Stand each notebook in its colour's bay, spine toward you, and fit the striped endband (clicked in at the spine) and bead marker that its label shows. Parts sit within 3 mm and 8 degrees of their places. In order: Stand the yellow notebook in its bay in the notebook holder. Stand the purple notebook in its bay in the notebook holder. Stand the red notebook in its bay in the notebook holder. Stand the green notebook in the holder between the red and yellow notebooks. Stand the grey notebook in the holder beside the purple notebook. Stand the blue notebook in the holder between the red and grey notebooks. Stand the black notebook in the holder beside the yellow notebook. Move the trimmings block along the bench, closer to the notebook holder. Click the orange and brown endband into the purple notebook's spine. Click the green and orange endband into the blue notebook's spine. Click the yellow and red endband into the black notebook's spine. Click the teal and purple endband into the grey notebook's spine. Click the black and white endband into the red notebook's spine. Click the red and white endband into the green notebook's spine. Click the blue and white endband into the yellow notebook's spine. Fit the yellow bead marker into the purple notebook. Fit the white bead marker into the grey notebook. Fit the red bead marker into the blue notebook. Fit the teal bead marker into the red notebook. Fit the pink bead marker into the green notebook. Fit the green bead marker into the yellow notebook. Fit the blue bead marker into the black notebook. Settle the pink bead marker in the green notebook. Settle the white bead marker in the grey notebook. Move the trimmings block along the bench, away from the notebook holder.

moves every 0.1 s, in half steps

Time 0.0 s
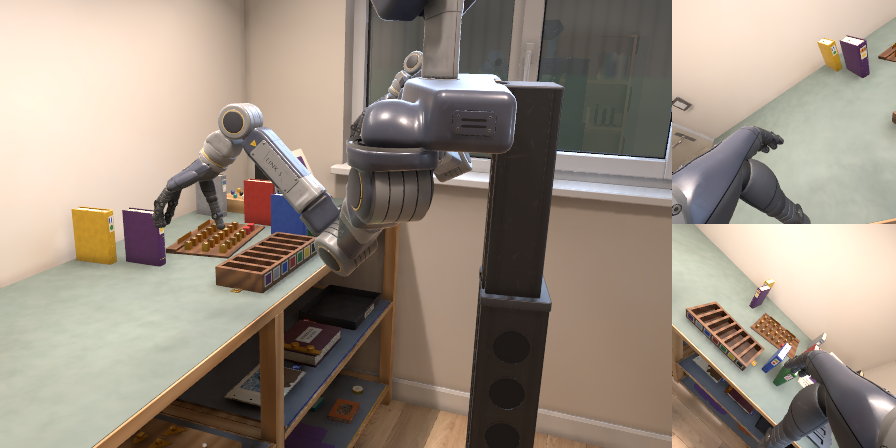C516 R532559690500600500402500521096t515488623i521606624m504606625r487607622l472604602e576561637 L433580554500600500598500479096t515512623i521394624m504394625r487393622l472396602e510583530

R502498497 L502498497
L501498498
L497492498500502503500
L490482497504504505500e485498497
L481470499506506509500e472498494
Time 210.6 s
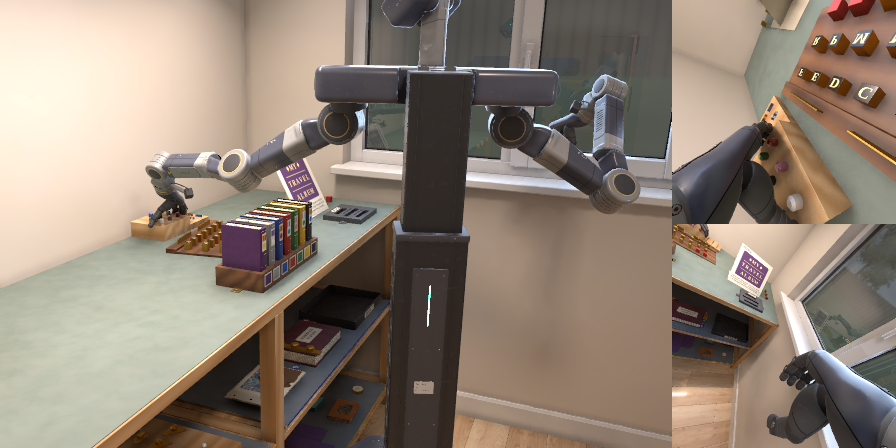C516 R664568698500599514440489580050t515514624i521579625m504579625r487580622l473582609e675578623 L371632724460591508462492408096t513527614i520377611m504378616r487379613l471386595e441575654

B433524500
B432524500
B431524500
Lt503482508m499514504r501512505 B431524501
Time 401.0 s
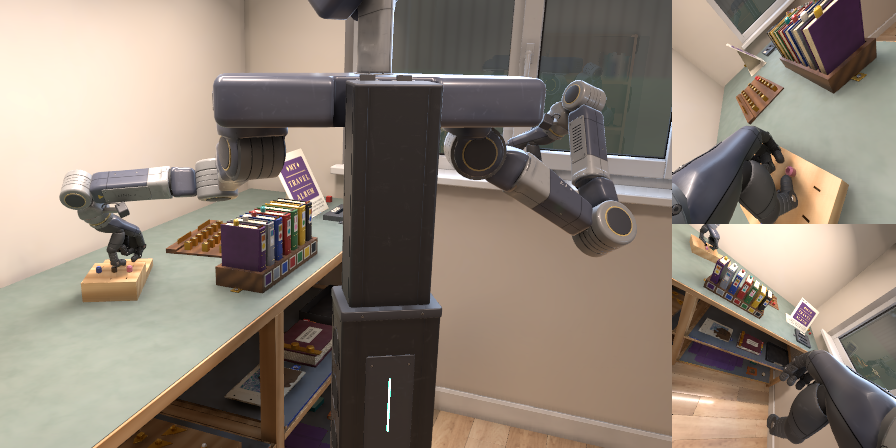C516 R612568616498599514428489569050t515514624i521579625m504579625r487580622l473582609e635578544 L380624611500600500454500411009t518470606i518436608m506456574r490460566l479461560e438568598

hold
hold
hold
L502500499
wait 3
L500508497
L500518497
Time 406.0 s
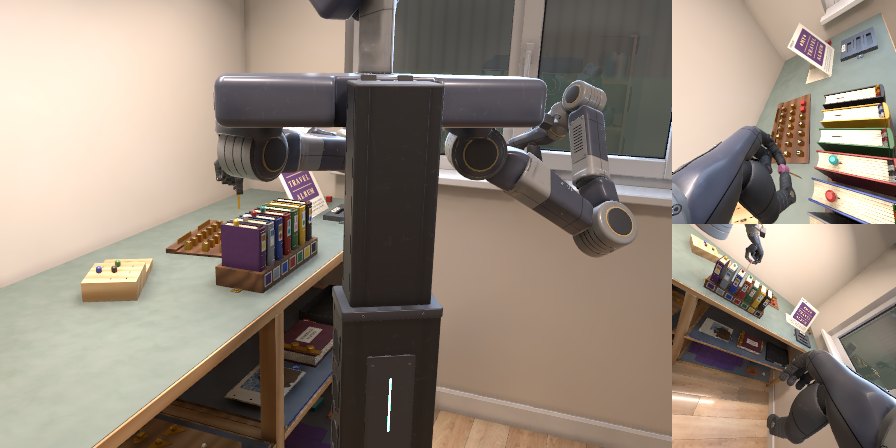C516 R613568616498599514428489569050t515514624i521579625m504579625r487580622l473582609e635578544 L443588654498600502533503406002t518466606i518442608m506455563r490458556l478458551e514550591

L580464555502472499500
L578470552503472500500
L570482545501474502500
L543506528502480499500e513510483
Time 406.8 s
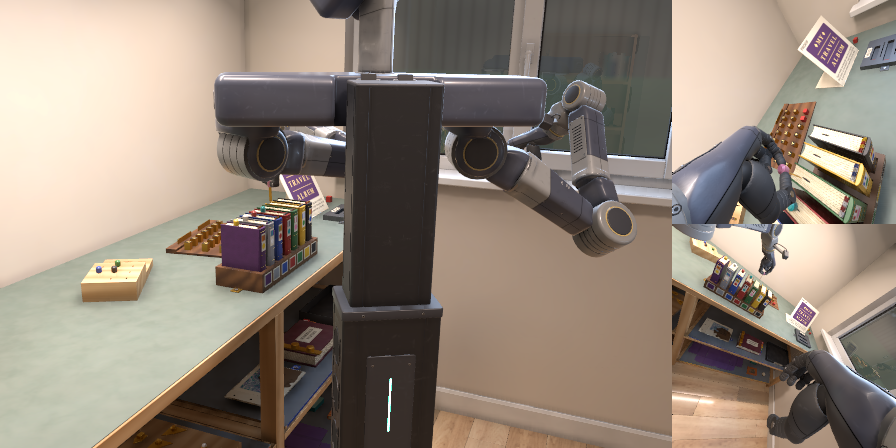C516 R613568616498599514428489569050t515514624i521579625m504579625r487580622l473582609e635578544 L460588666497600503554504416002t518466606i518442608m506455563r490458556l478458551e522553583

hold
hold
hold
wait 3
L496498498
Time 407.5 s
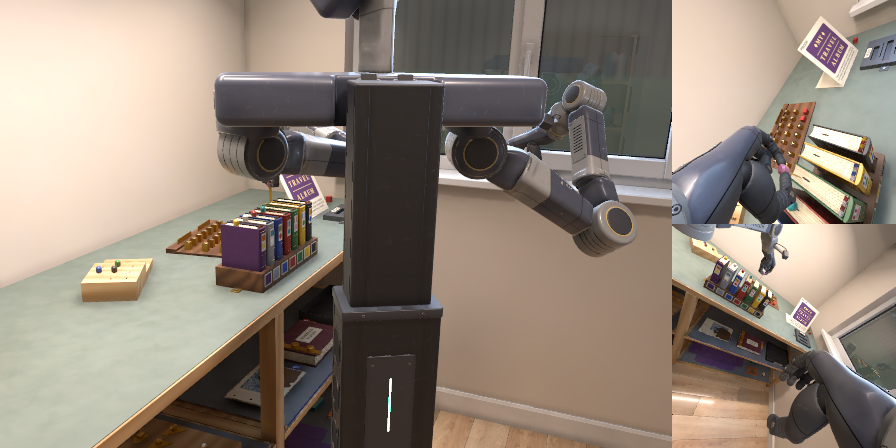C516 R613568616498599514428489569050t515514624i521579625m504579625r487580622l473582609e635578544 L460587666497600503554504416002t518466606i518442608m506455563r490458556l478458551e522553582

hold
hold
hold
L498512497
L499522498499500498500
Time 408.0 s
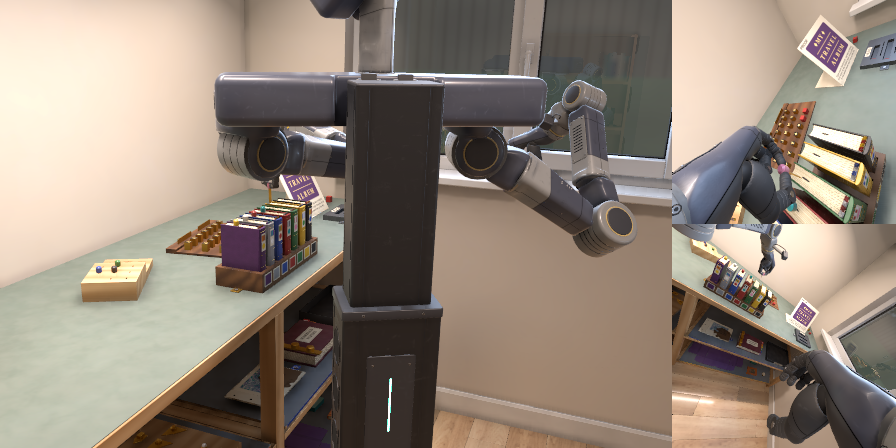C516 R613568616498599514428489569050t515514624i521579625m504579625r487580622l473582609e635578544 L460589666498600503554504416002t518466606i518442608m506455563r490458556l478458551e522554583

L499522498
L499518498
L499516498
L498512497
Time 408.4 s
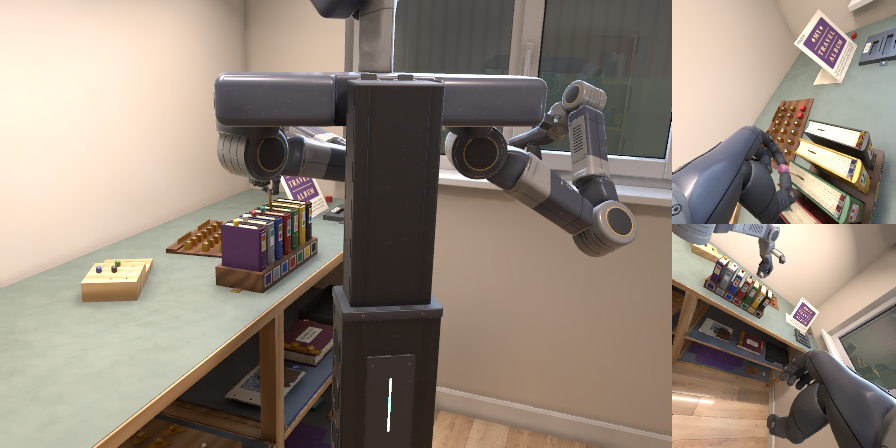C516 R613568616498599514428489569050t515514624i521579625m504579625r487580622l473582609e635578544 L460593666498600502554503416002t518466606i518442608m506455563r490458556l478458551e521556582

L498506497
hold
hold
L499508498
L498518497
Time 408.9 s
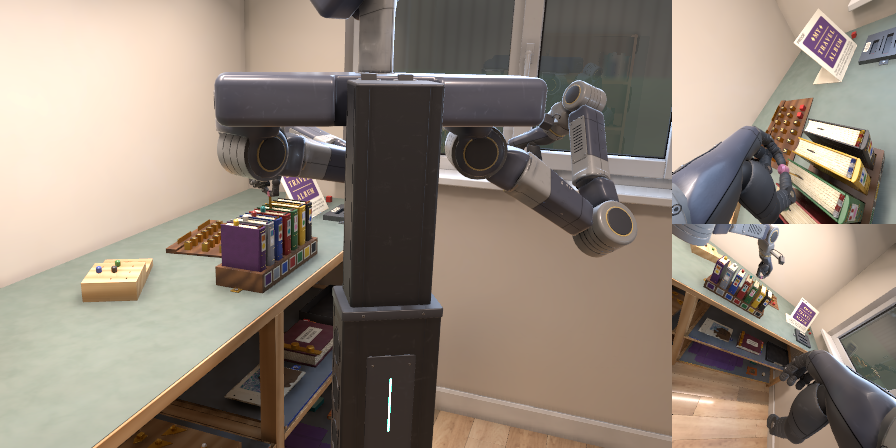C516 R613568616498599514428489569050t515514624i521579625m504579625r487580622l473582609e635578544 L460595666498600502554503416002t518466606i518442608m506455563r490458556l478458551e521557582

L498526497
L499528498e499508498
L499524498t501495498r499499500
L499518496
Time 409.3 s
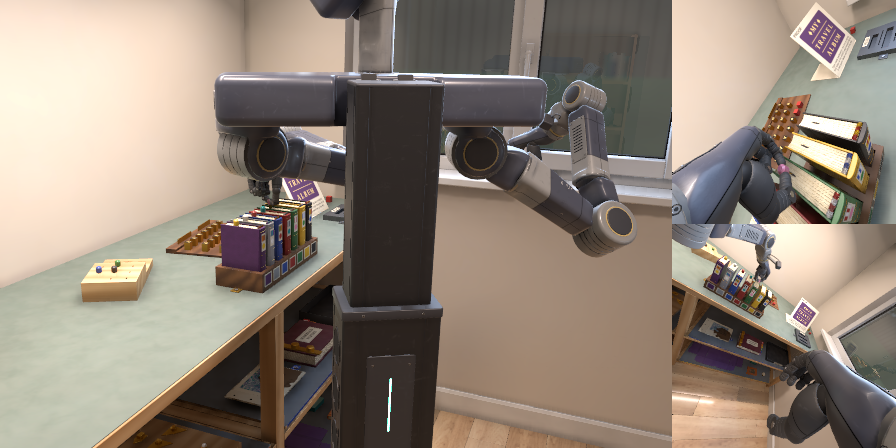C516 R613568616498599514428489569050t515514624i521579625m504579625r487580622l473582609e635578544 L460600666498600502554503416002t518466606i518442608m506455563r490458556l478458551e521559581

L498512497
L499506498t501496498i501505497
Lt500499499i500502499
L498500497t500501500i500499500
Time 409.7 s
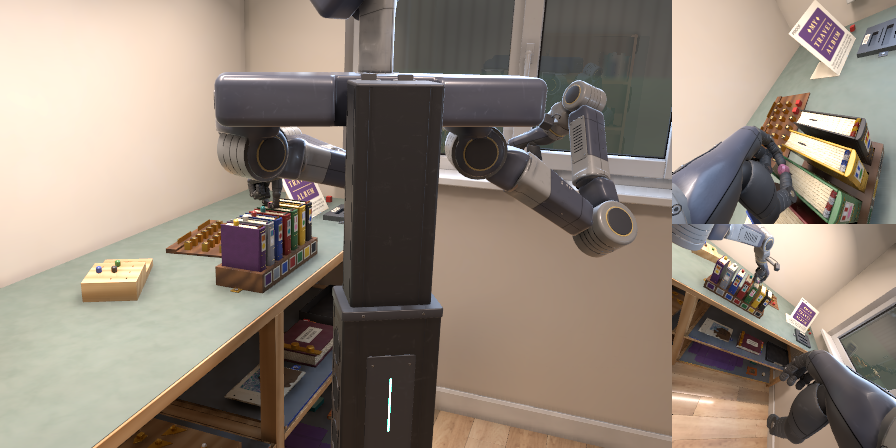C516 R613568616498599514428489569050t515514624i521579625m504579625r487580622l473582609e635578544 L460602666498600502554503416003t518466606i518442608m506455563r490457556l478458550e521561581

Lt500503501i500498500
Lt500504500i500497500
hold
hold
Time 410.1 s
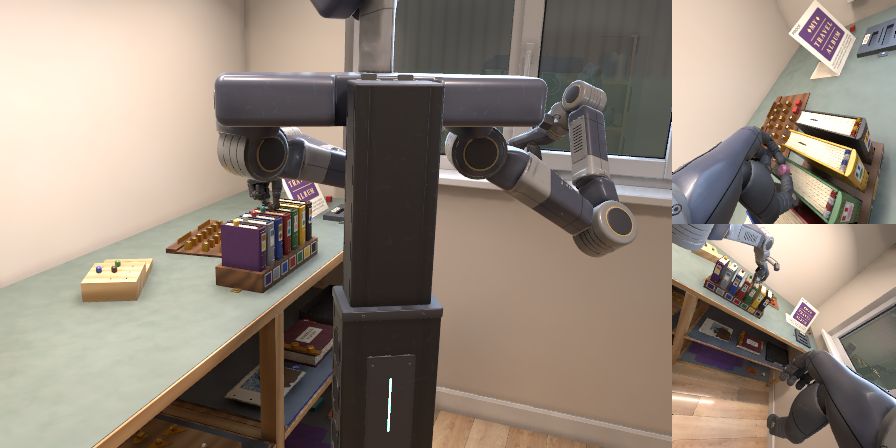C516 R613568616498599514428489569050t515514624i521579625m504579625r487580622l473582609e635578544 L460602666498600502554503416007t519469606i518439608m506455563r490457556l478458550e521561581

Lt499502500i499498500
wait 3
L495476496500506500500t498503501i499497500
L486456491500514500500t498504501
L455470476500522500500t499500500i500497500m500501504r500501502l500501501
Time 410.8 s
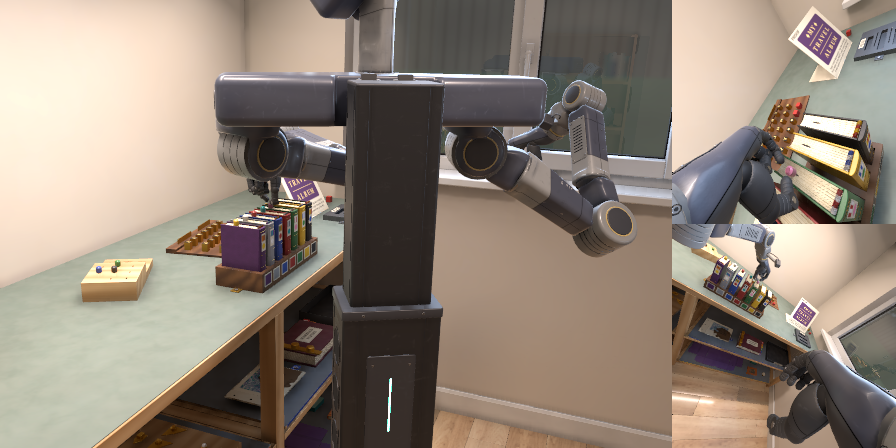C516 R613568616498599514428489569050t515514624i521579625m504579625r487580622l473582609e635578544 L459598665498600502550503414011t517472606i518436608m506455563r490457556l478458550e521558582

L424496461500526500500t500498500i500499500m500500506r501502506l501502505e472488533
L409514453499528498500m500500506r500501504l500502504e459494542
L406522450499528498500i500501500m500500506r500503504l501501506e447504546
L406524450498528501500m500501505r500501505e435510547
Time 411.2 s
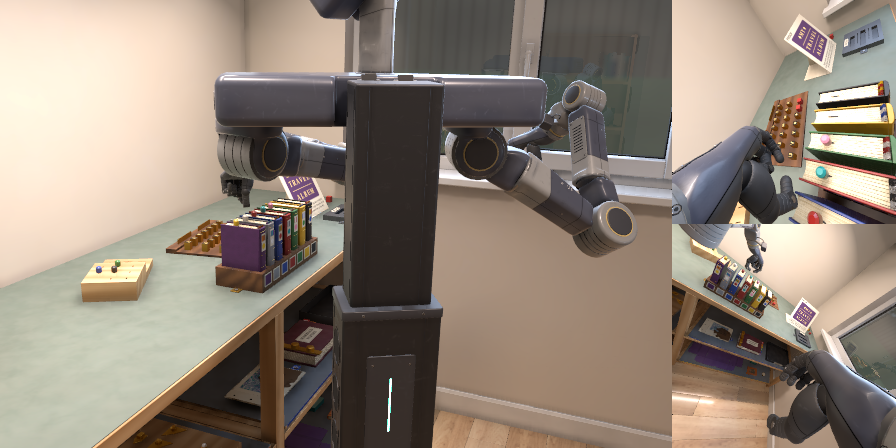C516 R613568616498599514428489569050t515514624i521579625m504579625r487580622l473582609e635578544 L441600656499600502532502405010t517470606i518435608m506456570r490459561l478460555e512557591

L407522451498528501500m500501504l501500504e424512548
L407524451499528498500m500500502l500500502e414512548
L407524451499528498500m500500501r500500502e406512544
L407522451500530500500r500500501e398512537
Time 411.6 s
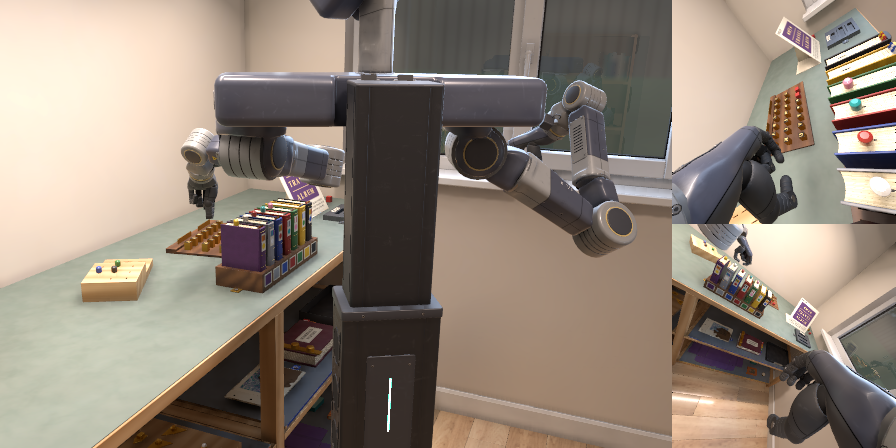C516 R613568616498599514428489569050t515514624i521579625m504579625r487580622l473582609e635578544 L421605646500600501511501401009t517470606i518436608m506457574r490460565l478461559e494560601

L406522450500530500500e388512530
L406524452500528500500e387510521
L406524452498528501500e384512511
L407524451498528501500e381510500
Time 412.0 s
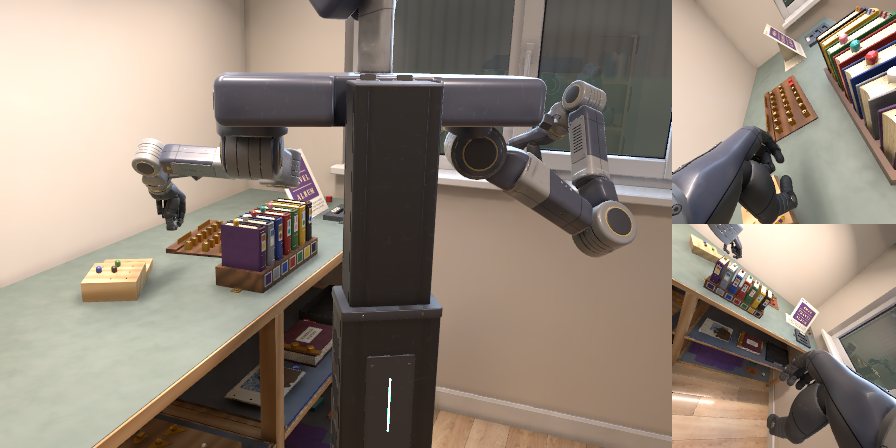C516 R613568616498599514428489569050t515514624i521579625m504579625r487580622l473582609e635578544 L401610636500600501489501401009t517470606i518436608m506457574r490460566l478461559e469563606

L407522451500528500500e381508490
L407522451500526500500e381506480
L407524451500526500500e383504469
L411526453500526500500e389502460
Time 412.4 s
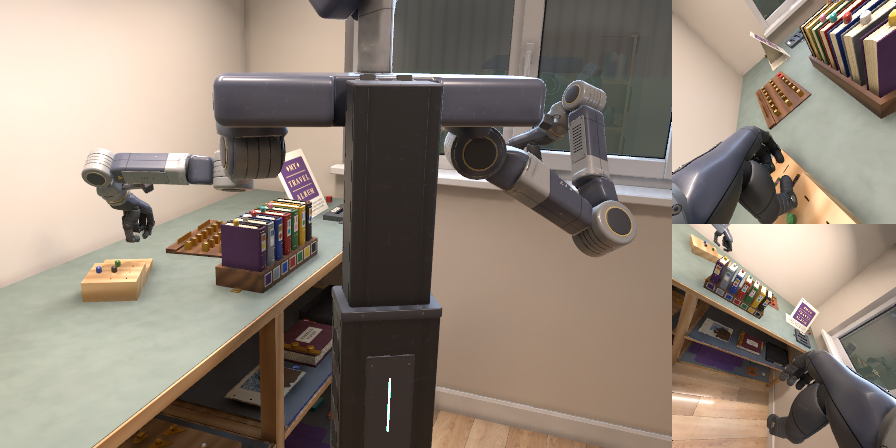C516 R613568616498599514428489569050t515514624i521579625m504579625r487580622l473582609e635578544 L381615626500600501468501405009t517470606i518436608m506457574r490460566l478461559e443564601

L422530458500524500500
L453536473500518500500
L483540490500512500500
L499526498
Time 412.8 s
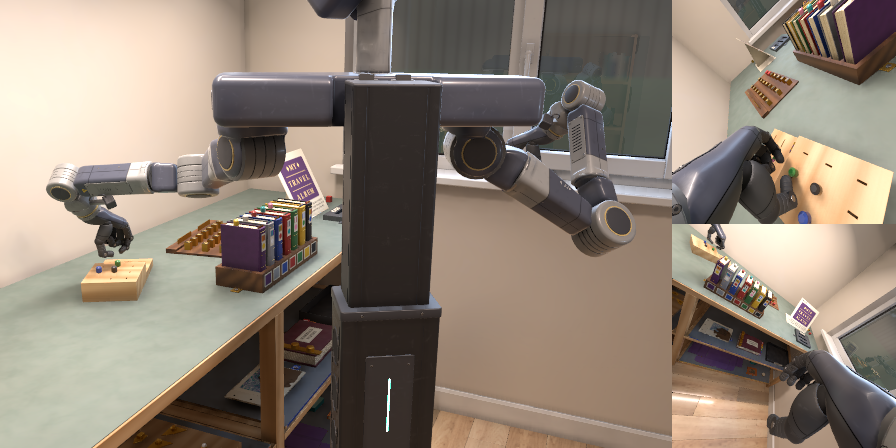C516 R612568616498599514428489569050t515514624i521579625m504579625r487580622l473582609e635578544 L369623620501600500455500411009t517470606i518436608m506457574r490460566l478461559e428566593

hold
hold
hold
hold
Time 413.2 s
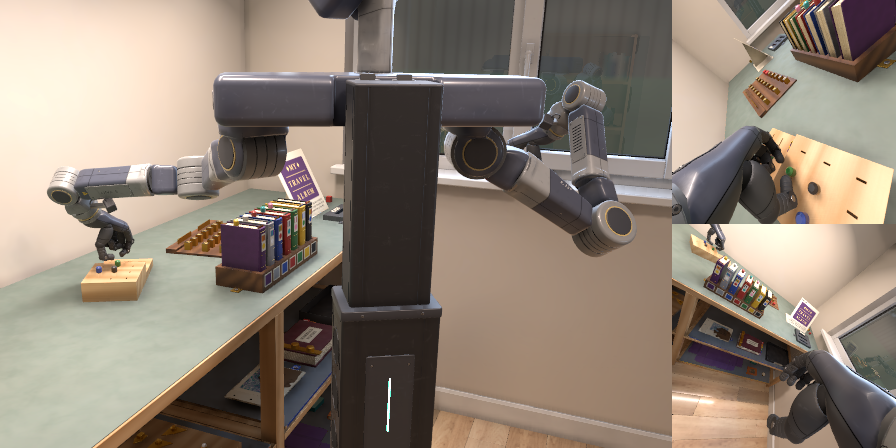C516 R612568616498599514428489569050t515514624i521579625m504579625r487580622l473582609e635578544 L370624620500600500455500411009t517470606i518436608m506457574r490460566l478461559e428566593

hold
hold
L502498499
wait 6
L499508498
L499518498
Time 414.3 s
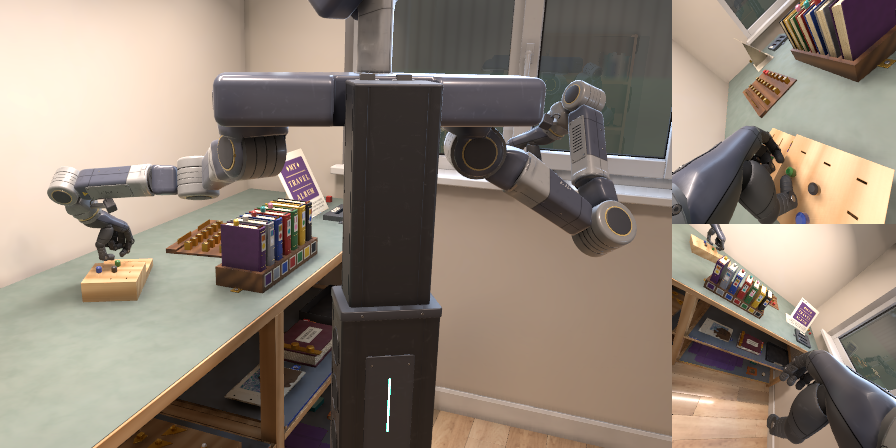C516 R612568616498599514428489569050t515514624i521579625m504579625r487580622l473582609e635578544 L370625620500600500455500411009t517470606i518436608m506457574r490460566l478461559e428567593

L500522497
L502518499
L502510499
L500504497
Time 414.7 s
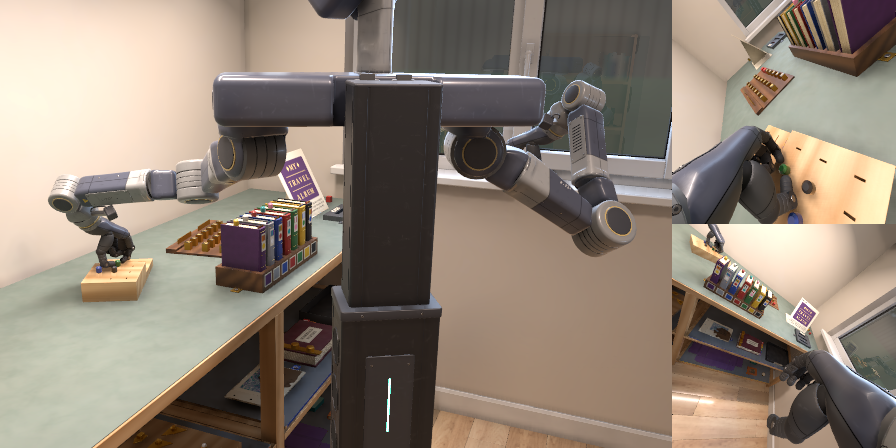C516 R612568616498599514428489569050t515514624i521579625m504579625r487580622l473582609e635578544 L370629620501600500455500411009t517470606i518436608m506457574r490460566l478461559e428568592

L499502498
hold
hold
Lt500496500i500504500
Lt501495500i501505500
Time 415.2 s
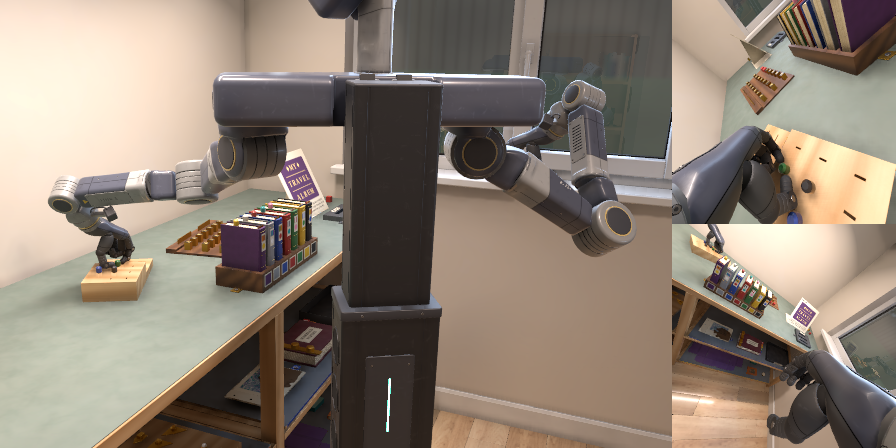C516 R612568616498599514428489569050t515514624i521579625m504579625r487580622l473582609e635578544 L369629620500600500455500411008t517470606i518436608m506457574r490460566l478461559e428569592

Li501505500
Li500505500
Lt500502499i500501499
Lt500500499i501503498m500500499r500500499
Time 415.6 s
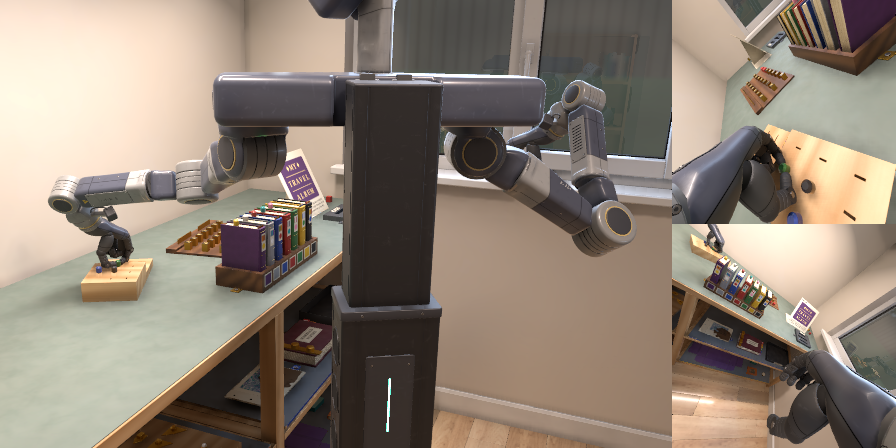C516 R612568616498599514428489569050t515514624i521579625m504579625r487580622l473582609e635578544 L370629620500600500455500411003t518467607i518441609m506457574r490460566l478461559e428569592

Lt500497498i501504497m500500497r500500497l501500497
Lt500496498
Lt500494498i500505498m500500497r500500497
Lm500500497r500500497l501500498
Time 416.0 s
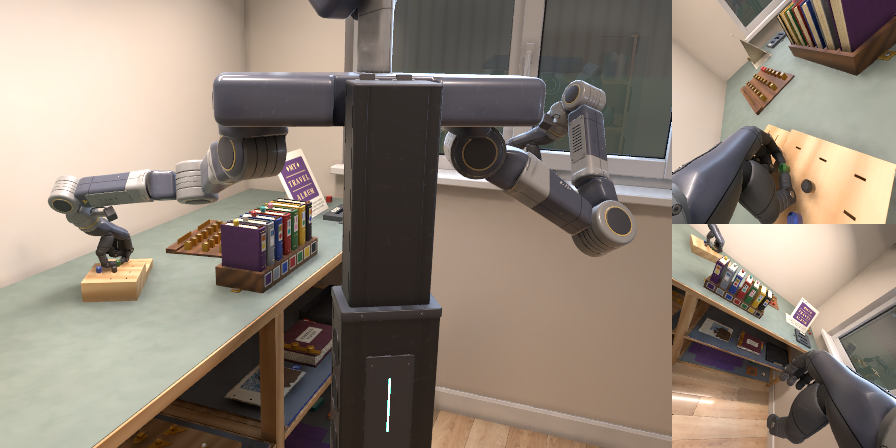C516 R612568616498599514428489569050t515514624i521579625m504579625r487580622l473582609e635578544 L370629620500600500455500411002t518466605i518442607m506457571r490460563l479460556e428569592

Li501506498m500500497l500500498
Lm500500497r500500497l500500498
Lt501494497m500500497r500500497l500500498
Li501506497m500500497l500499498
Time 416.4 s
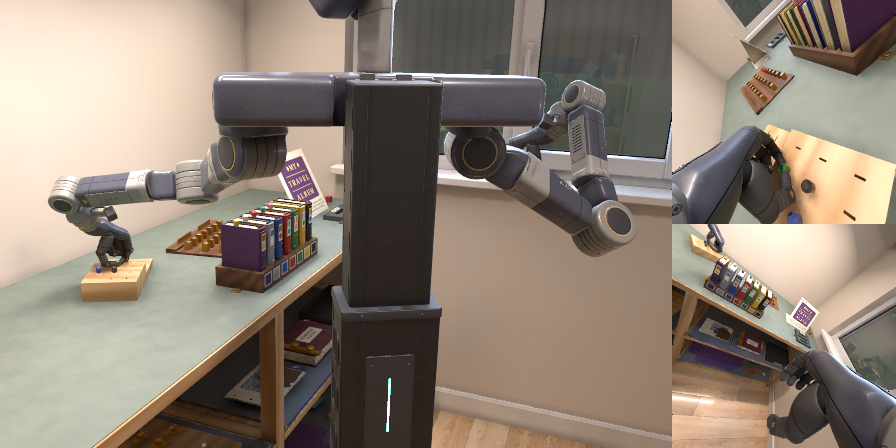C516 R612568616498599514428489569050t515514624i521579625m504579625r487580622l473582609e635578544 L370629620500600500455500411001t517466606i518442608m507457567r490460560l479460554e428569592

L500496497m500500497r500499498l500499498
L500492497
L502486499
L502478499m500499499r499499499l500499499
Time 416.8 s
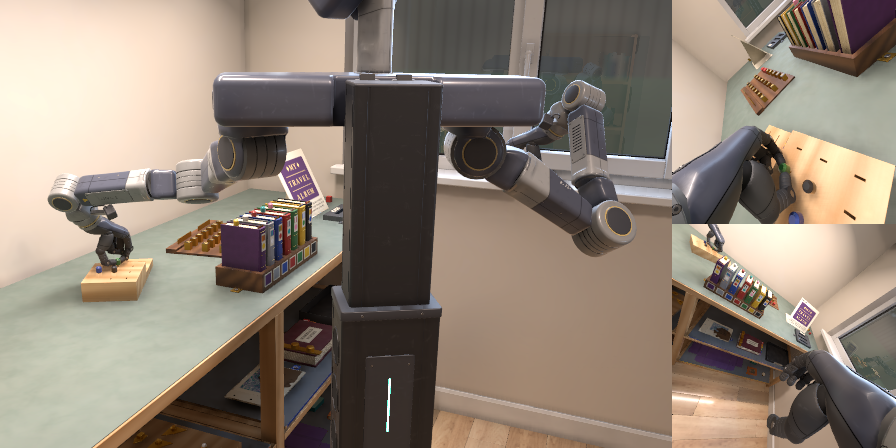C516 R612568616498599514428489569050t515514624i521579625m504579625r487580622l473582609e635578544 L370628620500600500455500411001t518466606i518442608m507457564r491460558l479459552e428568592

L502460499500494500500e508480514
L506444501500488500500e519472523
L532440516500482500500m500499499r500499499
L562446534500476500500
